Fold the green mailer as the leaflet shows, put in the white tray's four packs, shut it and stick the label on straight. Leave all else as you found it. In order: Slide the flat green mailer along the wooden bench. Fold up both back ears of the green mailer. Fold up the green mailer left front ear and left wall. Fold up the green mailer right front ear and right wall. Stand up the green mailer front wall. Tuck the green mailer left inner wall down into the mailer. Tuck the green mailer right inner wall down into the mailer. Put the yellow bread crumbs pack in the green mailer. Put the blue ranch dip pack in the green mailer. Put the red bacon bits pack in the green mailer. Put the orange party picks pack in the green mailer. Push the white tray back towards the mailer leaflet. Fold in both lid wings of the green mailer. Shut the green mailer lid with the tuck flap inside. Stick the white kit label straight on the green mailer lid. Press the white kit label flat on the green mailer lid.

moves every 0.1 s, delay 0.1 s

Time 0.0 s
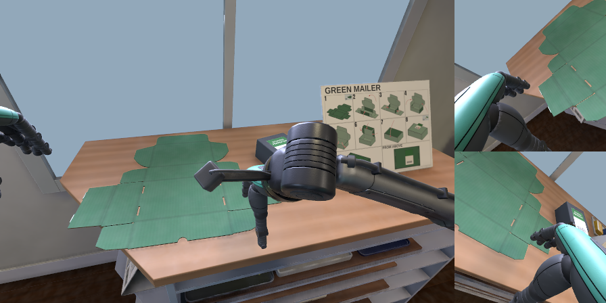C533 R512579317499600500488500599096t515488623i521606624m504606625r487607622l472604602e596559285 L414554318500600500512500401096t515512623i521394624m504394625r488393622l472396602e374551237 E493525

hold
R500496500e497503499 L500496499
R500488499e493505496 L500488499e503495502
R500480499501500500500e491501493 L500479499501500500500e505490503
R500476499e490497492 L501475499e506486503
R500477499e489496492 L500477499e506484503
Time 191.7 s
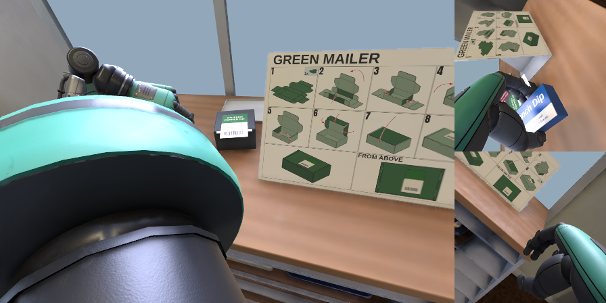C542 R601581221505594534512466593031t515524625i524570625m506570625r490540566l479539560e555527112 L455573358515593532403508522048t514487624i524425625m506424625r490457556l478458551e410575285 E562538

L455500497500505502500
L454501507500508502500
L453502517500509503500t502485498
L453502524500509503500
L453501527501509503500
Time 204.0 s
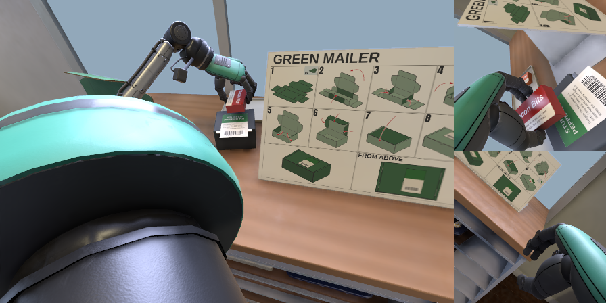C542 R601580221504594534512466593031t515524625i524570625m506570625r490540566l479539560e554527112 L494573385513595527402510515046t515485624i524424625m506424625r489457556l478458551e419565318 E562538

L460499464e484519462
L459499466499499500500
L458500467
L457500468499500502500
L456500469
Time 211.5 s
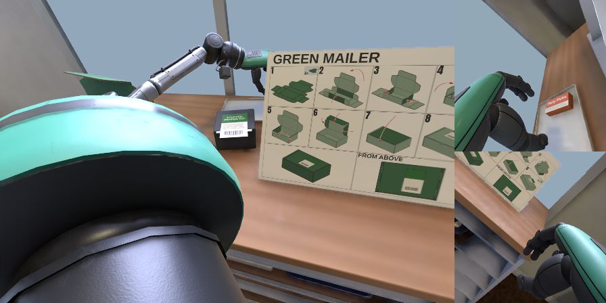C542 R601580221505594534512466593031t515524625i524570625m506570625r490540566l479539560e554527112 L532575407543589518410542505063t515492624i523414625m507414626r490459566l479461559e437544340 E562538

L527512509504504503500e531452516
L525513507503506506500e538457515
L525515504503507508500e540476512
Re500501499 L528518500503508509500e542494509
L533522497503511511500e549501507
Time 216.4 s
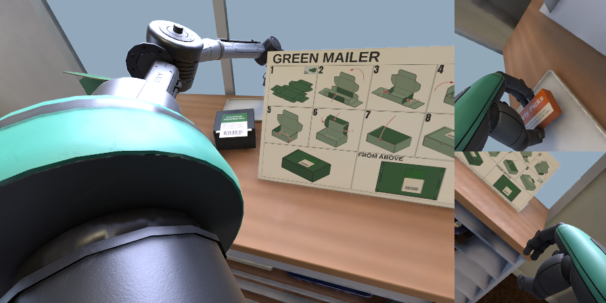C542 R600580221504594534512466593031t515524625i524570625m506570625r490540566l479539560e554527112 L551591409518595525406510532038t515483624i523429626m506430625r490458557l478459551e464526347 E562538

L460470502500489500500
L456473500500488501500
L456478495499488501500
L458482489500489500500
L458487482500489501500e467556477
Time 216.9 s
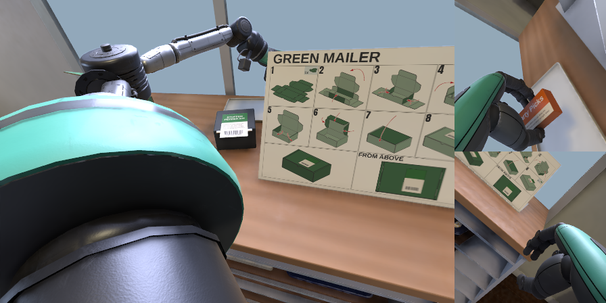C542 R601580221504594534512466593031t515524625i524570625m506570625r490540566l479539560e554527112 L529577408514595528401511512038t515483624i523429625m506430625r490458556l478459551e438542341 E562538

L456491477500489501500e471548473
L455495471500490501500
L456498467500490501500
L457498465500489502500
L457499465499490502500
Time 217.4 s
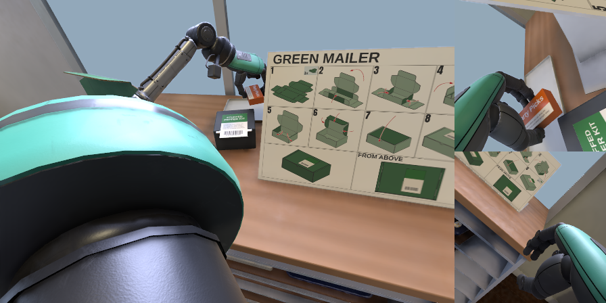C542 R601580221504594534512466593031t515524625i524570625m506570625r490540566l479539560e554527112 L507573393509595531401512493038t515483624i523429626m506430625r490458556l478459551e424566323 E562538

L457499465499490501500e480520461
L457499465499490501500
L457499466499490502500
L456500467499489502500
L456500468499488501500
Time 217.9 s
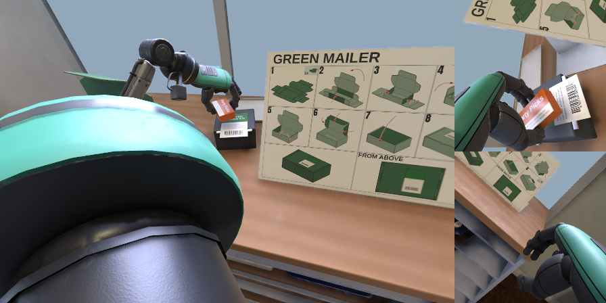C542 R601580221504594534512466593031t515524625i524570625m506570625r490540566l479539560e554527112 L483573375502595532404511474038t515483624i523429626m506430625r490458556l478459551e416578300 E562538

L455500469499487501500
L455500469498486502500
L455500470498486502500
L454500473499486502500
L454500478499487502500
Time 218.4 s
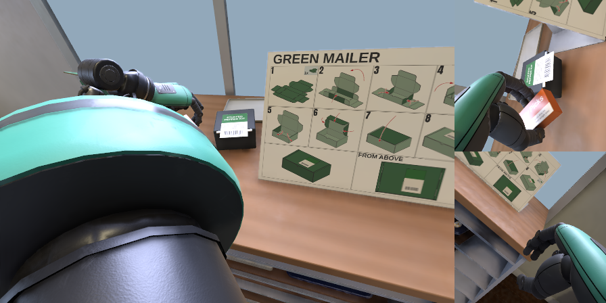C542 R601580221505594534512466593031t515524625i524570625m506570625r490540566l479539560e554527112 L459573359494595530414510450038t515483624i523429626m506430625r490458556l478459551e416584275 E562538

L454500485499488501500
L454500495499489501500
L453501505499492501500
L453501514499494501500
L454500521499495501500
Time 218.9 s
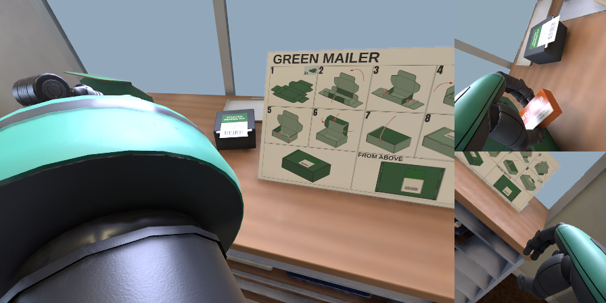C542 R601580221504594534512466593031t515524625i524570625m506570625r490540566l479539560e554527112 L434573356487595528426509434038t515483624i523429626m506430625r490458556l478459551e416584267 E562538

L454500526500495501500
L454501528500495501500
L455501529500495501500
L454500529501495501500
L454500529501495501500
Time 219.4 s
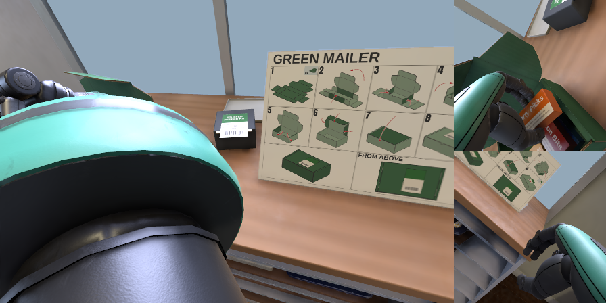C542 R601580221504594534512466593031t515524625i524570625m506570625r490540566l479539560e554527112 L409574370484596525432508427038t515483624i523429626m506430625r490458556l478459551e410577277 E562538

L454501528501495501500
L457503527501495501500
L463510524501496501500
L473521518500497501500
L486536510
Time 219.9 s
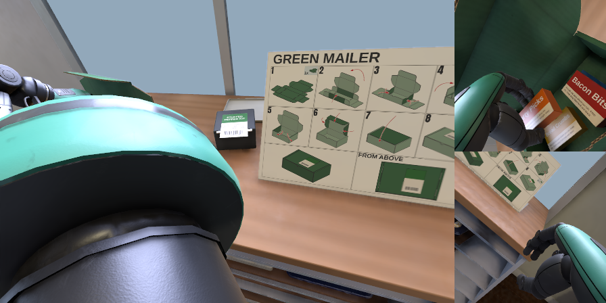C542 R601580221505594534512466593031t515524625i524570625m506570625r490540566l479539560e554527112 L386578384482596524439508421038t515483624i523429626m506430625r490458556l478459551e407570288 E562538

L496543503
L500533500
L500518500
L500507500
hold
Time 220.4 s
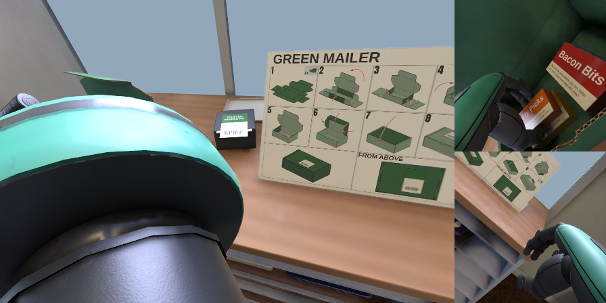C542 R601580221505594534512466593031t515524625i524570625m506570625r490540566l479539560e554527112 L384594386481595524439508421038t514483624i523429625m506430625r490458556l478459551e410576286 E562538

hold
L500500500t500486498m500506499r500499500l500499500
L500499500t500494499i500503499m500503499
L500494500t500501500i500499500m500500499r500501500l500501500
L500486500t500501500m500499500r500501500l500501500
L501470498500500497500t500501500i500498500m500498500
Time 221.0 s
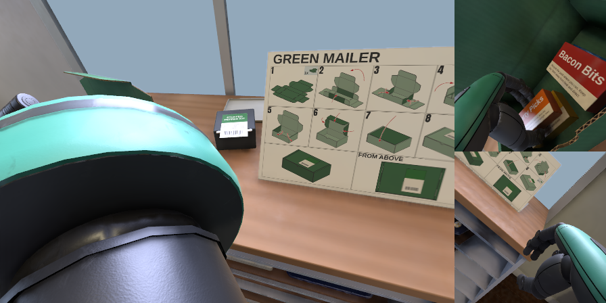C542 R601580221505594534512466593031t515524625i524570625m506570625r490540566l479539560e554527112 L384591385481595523440508421041t514485624i523428625m507429625r490458556l478459551e409575286 E562538

L505459494499501495500t500501500i500498500m500498500
L518467486500502495500t500503500i500496500m500496500
L531482478500502496500t501508500i500490500m500489500r500500503l500500503
L540492473500503497500t501506500r500501504l501501503
L544496472500504497500t501502500r500501507l501502506
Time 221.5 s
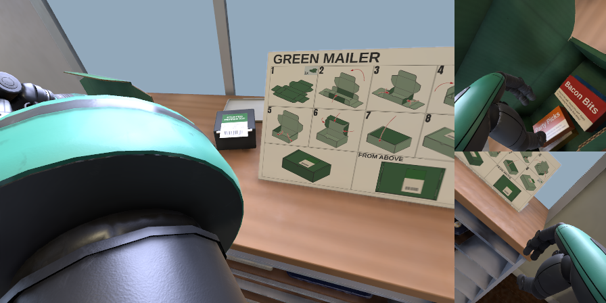C542 R601580221505594534512466593031t515524625i524570625m506570625r490540566l479539560e554527112 L396577377489596524438512423058t515491624i524418626m507418626r490459559l478459553e409575281 E562538

L545498471500504496500t500499500l500500503
L545498472500503496500r500501504l500500503
L546498472500504497500r500500502
L546498472501504497500r500500502l500500502
L546498473501504497500l500500502
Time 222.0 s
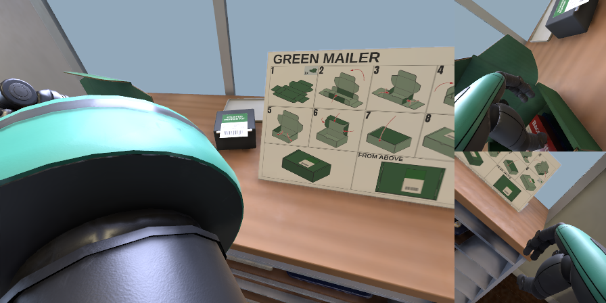C542 R601580221505594534512466593031t515524625i524570625m506570625r490540566l479539560e554527112 L421576361496596526433517427059t515490624i524417625m507416626r490460565l478460558e416584269 E562538

L545498476500504496500
L543499484500503496500l501501501
L541500495500502496500
L539500508499497496500
L537500519499492496500
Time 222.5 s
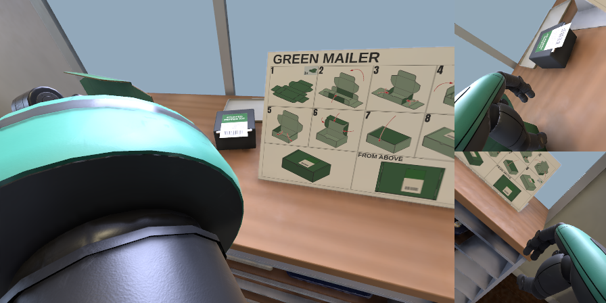C542 R601580221505594534512466593031t515524625i524570625m506570625r490540566l479539560e554527112 L444575356502596526433521429059t515490624i524417625m507416626r490460566l479461560e421589266 E562538

L535501529500490496500
L533501538500490496500
L530502543500490496500
L527503546500490496500
L523503548500491497500
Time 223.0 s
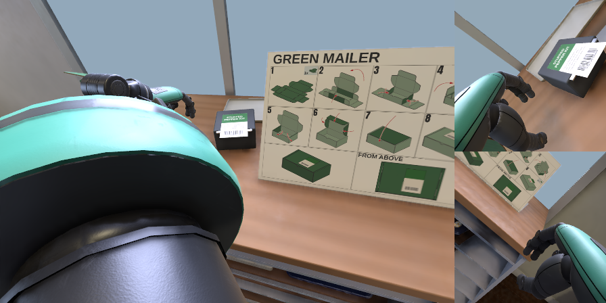C542 R601580221505594534512466593031t515524625i524570625m506570625r490540566l479539560e554527112 L462576375504597525449524417059t515490624i524417625m507416626r490460566l479461560e420588284 E562538

L520504549501492498500
L516505550502493498500
L513506551502494498500
L512507552502494499500
L511508553502495499500
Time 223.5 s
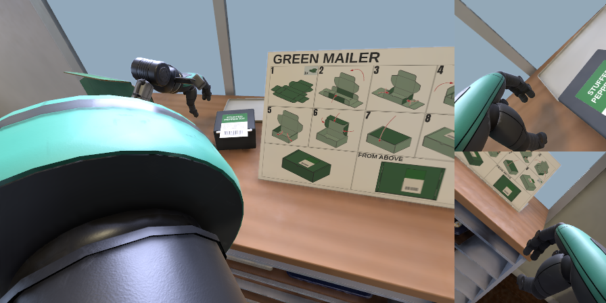C542 R601580221505594534512466593031t515524625i524570625m506570625r490540566l479539560e554527112 L471579402504596526460526412059t515490624i524417625m507416626r490460566l479461560e424583306 E562538

L511510552502496499500
L510512551503497499500
L510515550503498499500
L510517550
L511518550502500499500
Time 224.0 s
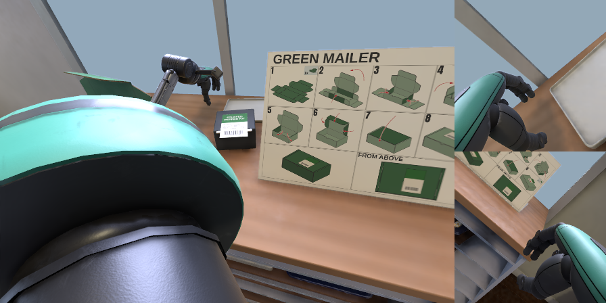C542 R601580221505594534512466593031t515524625i524570625m506570625r490540566l479539560e554527112 L477587430504596529465528411059t515490624i524417625m507416626r490460566l479461560e432576323 E562538

L510517547503500499500
L505511529
L500503510
hold
hold
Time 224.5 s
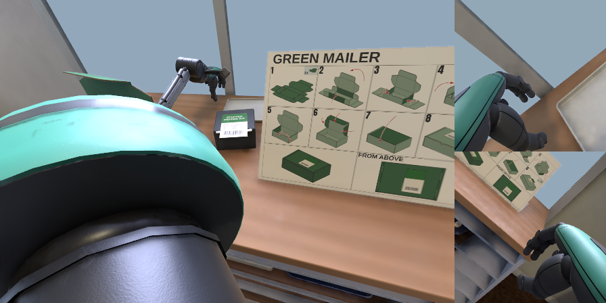C542 R601580221505594534512466593031t515524625i524570625m506570625r490540566l479539560e554527112 L479591443505595531465531411059t515490624i524417625m507416626r490460566l479461560e437571330 E562538

hold
hold
L500501500
L500501500
hold
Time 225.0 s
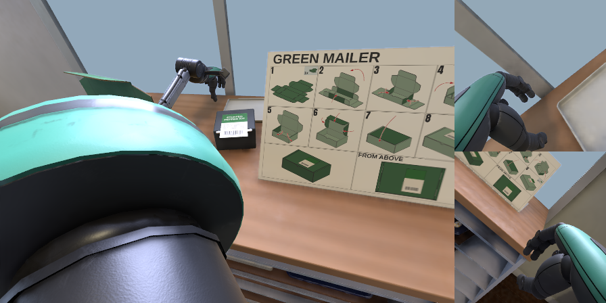C542 R601580221505594534512466593031t515524625i524570625m506570625r490540566l479539560e554527112 L479592443505595531465531411059t515490624i524417625m507416626r490460566l479461560e437571330 E562538

hold
L504506501500502500500
L509512501500503500500
L512515501500503500500
L512514501500503500500
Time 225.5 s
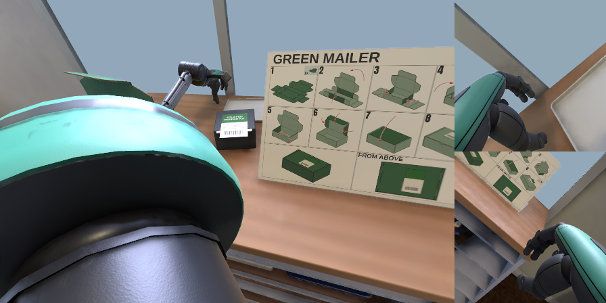C542 R601580221505594534512466593031t515524625i524570625m506570625r490540566l479539560e554527112 L483596443505595531462531413059t515490624i524417625m507416626r490460566l479461560e439571330 E562538

L512509499500504500500
L514504497500505500500
L518501495501506500500
L522501493501508500500t501500500
L528501491501511500500
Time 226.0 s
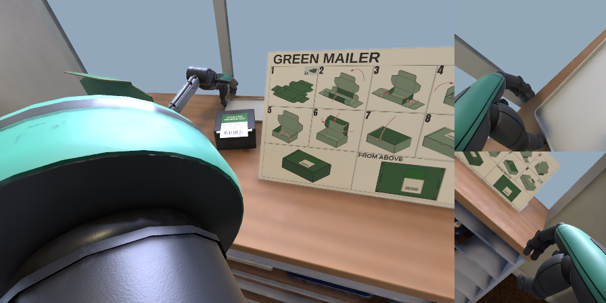C542 R601580221505594534512466593031t515524625i524570625m506570625r490540566l479539560e554527112 L492598441508595531453531417058t513490624i524417625m507416626r490460566l479461560e441572331 E562538

L532501489501514501500
L533501488502515501500t503501500
L533500488502515500500
L533500487502514500500
L533501487502514500500t503500501
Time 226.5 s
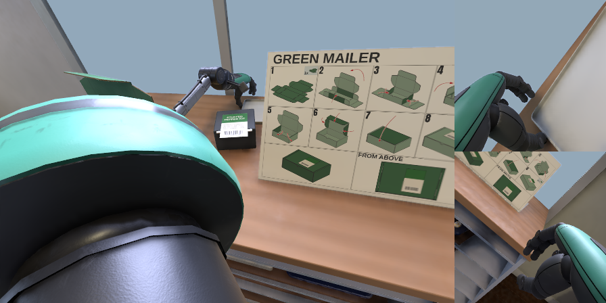C542 R601580221505594534512466593031t515524625i524570625m506570625r490540566l479539560e554527112 L509598435514594531432532434058t514490624i524417625m507416626r490460566l479461560e443571333 E562538

L532501487501515500500
L532501487501515501500
L532501487502514501500t503500500
L532501487502514500500
L532501487502515500500
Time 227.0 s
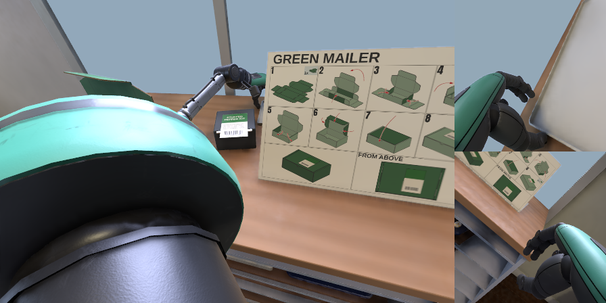C542 R601580221505594534512466593031t515524625i524570625m506570625r490540566l479539560e554527112 L527598427520593529416532455058t515490625i524417625m507416626r490460566l479461560e449570336 E562538

L530501488501514500500
L519501492501508500500
hold
L500501500500500499500
hold
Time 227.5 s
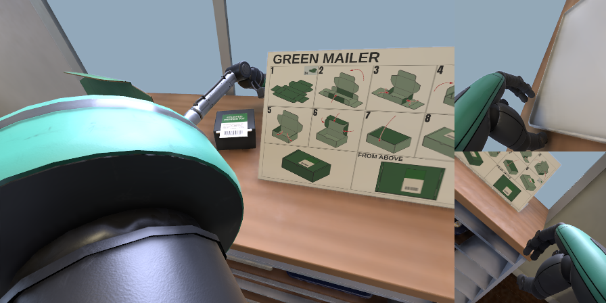C542 R601580221505594534512466593031t515524625i524570625m506570625r490540566l479539560e554527112 L535598424523593528411532467058t516490625i524417625m507416626r490460566l479461560e454570337 E562538

L501501500500500499500
L510501497500504499500
L519501492501508499500
L526500489502511497500
L529500487503513496500
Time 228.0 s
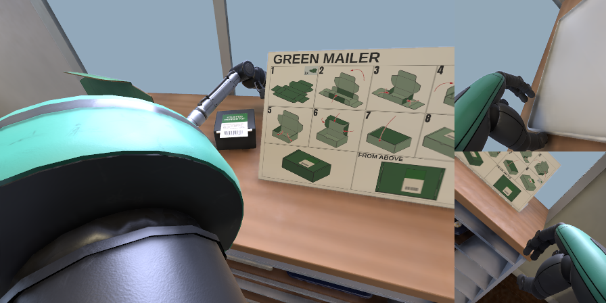C542 R601580221505594534512466593031t515524625i524570625m506570625r490540566l479539560e554527112 L543598421528592527409534478059t516490625i524417625m507416626r490460566l479461560e459571337 E562538

L530500486503514496500t501500500
L530500486503514496500
L530500487503514496500
L530500487503514496500
L529500487503513495500t501499500
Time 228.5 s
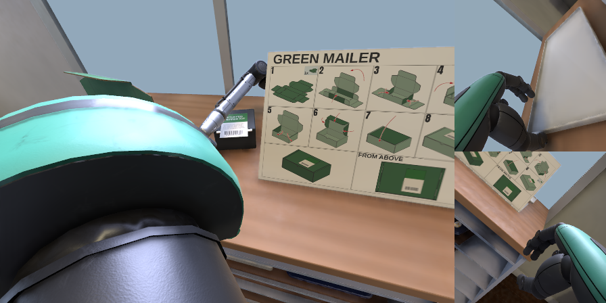C542 R601580221505594534512466593031t515524625i524570625m506570625r490540566l479539560e554527112 L559598413540589523409541504059t515490624i524417625m507416626r490460566l479461560e471572338 E562538

L527500487503512495500
L521500490502509496500
L515500494502506498500
L508500497501503499500
L502500499500501499500
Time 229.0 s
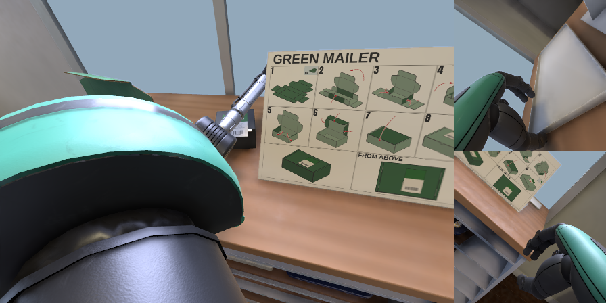C542 R601580221505594534512466593031t515524625i524570625m506570625r490540566l479539560e554527112 L569598408548586519413545519058t516490624i524417625m507416626r490460566l479461560e480571338 E562538

L500500500
hold
L498498501t500497500i500503500m500503500
L489489503498500499500t499492500i500508500m500509500
L477479507497499498500t499498500i500501500m500501500
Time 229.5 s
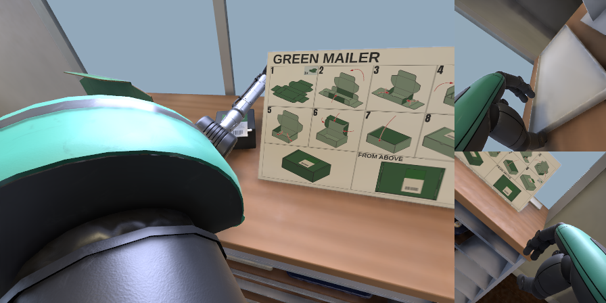C542 R601580221504594534512466593031t515524625i524570625m506570625r490540566l479539560e554527112 L568596409549585518413546519051t515486624i524420626m507420626r490460566l479461560e479571338 E562538

L465474509497496498500t500493499i500503499m500503499r500500499l500500499
L459473509498494498500t500497500i500504500m500505500r499500500l500499500
L456473509499493497500t500496500m500505500l500499500
L455474508499492497500t500498500i500504500m500504500l500500501e460498497
L455476503498493498500t500495499m500502499l500501500
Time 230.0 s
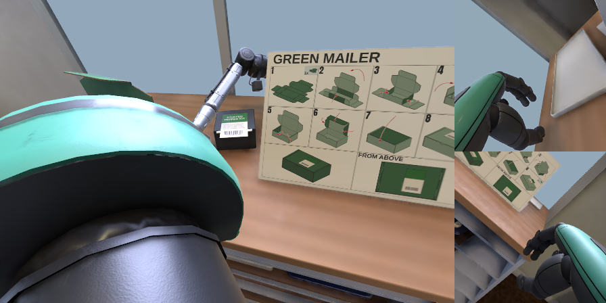C542 R601580221504594534512466593031t515524625i524570625m506570625r490540566l479539560e554527112 L549583413551584520414550509040t515481624i524425625m507425625r490460566l479460559e465571338 E562538

L455478497497493498500t500499500m500501500
L455482489495494501500t500498500i500502500m500502500
L456485482493495503500t500493499i500504499m500504499r500500498l501499498
L457488475492495504500t500501500i500500501m500499500r501500500l501500500
L458491471492495505500i500498501m500498501
